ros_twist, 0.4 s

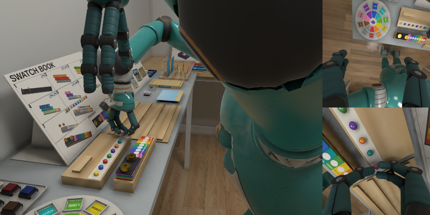R 464 -118 45, 1 0 -100, 85 -53 0, 4, tips 0 -12 129, 12 12 131, -12 6 129. L 375 250 346, 0 0 -100, 0 -100 0, 126, tips 0 75 145, 12 -74 147, -12 -74 147. Base. Camera 266 624 431, 9 -93 -36, -99 -10 0

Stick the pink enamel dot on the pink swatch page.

right_twist: {linear: {x: -0.047, y: 0.096, z: 0.024}, angular: {x: 0.00, y: 0.00, z: 0.00}}
right_gripper: {position: 0.000}
right_thumb: {thumb_x: 0.000, thumb_y: 0.000, thumb_z: 0.000}
right_index: {index_x: 0.000, index_y: 0.000, index_z: 0.000}
right_middle: {middle_x: 0.000, middle_y: 0.000, middle_z: 0.000}
left_twist: {linear: {x: 0.000, y: 0.000, z: 0.000}, angular: {x: 0.00, y: 0.00, z: 0.00}}
left_gripper: {position: 0.126}
left_thumb: {thumb_x: 0.000, thumb_y: 0.000, thumb_z: 0.000}
left_index: {index_x: 0.000, index_y: 0.000, index_z: 0.000}
left_middle: {middle_x: 0.000, middle_y: 0.000, middle_z: 0.000}
cmd_vel: {linear: {x: 0.000, y: 0.000}, angular: {z: 0.000}}
